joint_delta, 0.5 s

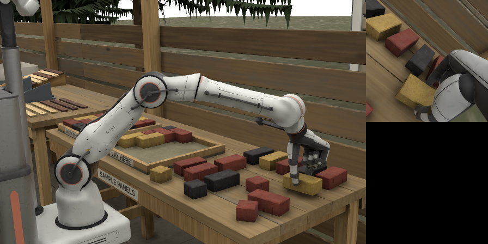R joints 40 40 66 17 63 -81, 695 -386 57, 0 0 -100, 99 15 0, 33, tips 21 28 177, 20 101 178, 9 64 89, -14 60 80, -31 59 72. Torso joints 352. Base. Camera -466 -1337 630, 56 79 -25, 81 -59 -3

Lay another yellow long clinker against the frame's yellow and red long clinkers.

R467431508458589476485t503540489i506463488m500500500r500500500l501500500 B500500500
